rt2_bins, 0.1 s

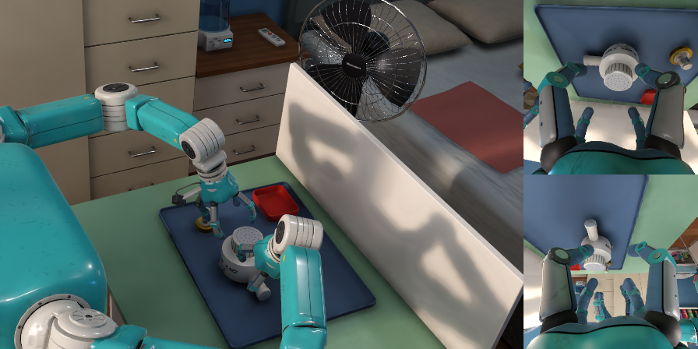R 470 -145 978, 6 50 -87, -63 69 35, 64, tips 0 -39 123, 38 0 123, 0 38 123, -38 0 123. L 483 4 985, 29 -16 -94, -60 74 -31, 86, tips 0 50 124, 50 0 123, 0 -50 123, -50 0 123. Base. Camera -166 -928 2002, 48 62 -62, 84 -53 12

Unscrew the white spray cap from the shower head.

0 128 128 128 128 128 128 126 128 128 128 128 128 128 128 128 128 128 128 128 128 128 128 128 128 128 80 128 128 128 128 128 128 128 128 128 128 128 128 128 128 128
